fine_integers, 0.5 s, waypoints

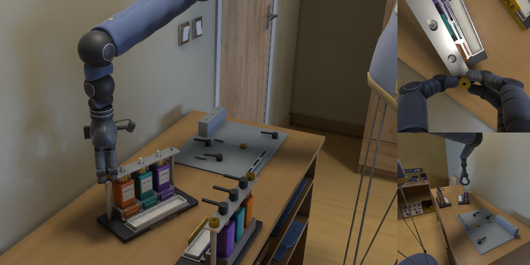R 897 -53 165, 0 0 -100, -17 99 0, 14, tips 0 -20 158, 15 13 159, -15 18 160. Base. Camera 705 1090 841, -5 -90 -43, -100 5 1
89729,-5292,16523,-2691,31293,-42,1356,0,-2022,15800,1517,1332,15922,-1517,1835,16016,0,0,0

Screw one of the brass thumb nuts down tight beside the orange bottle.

89798,-5245,16544,7253,30573,-7,23,0,-1556,15582,1517,968,15726,-1517,1201,15811,3,-4,-4
